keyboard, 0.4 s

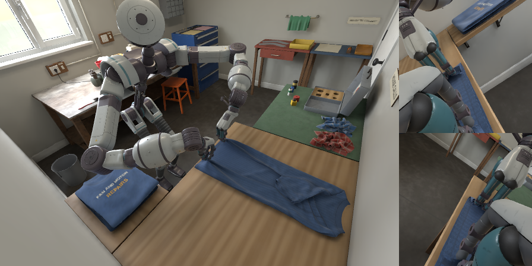R -21 746 706, 1 100 -1, 60 0 80, 0, tips 22 49 152, 30 67 154, 6 64 153. L 85 742 854, -1 100 0, 60 1 80, 0, tips 22 -52 151, 30 -69 154, 6 -67 153. Base. Camera 797, -5 63 77, 100 8 0

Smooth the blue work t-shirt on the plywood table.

R> d3 f3 w3
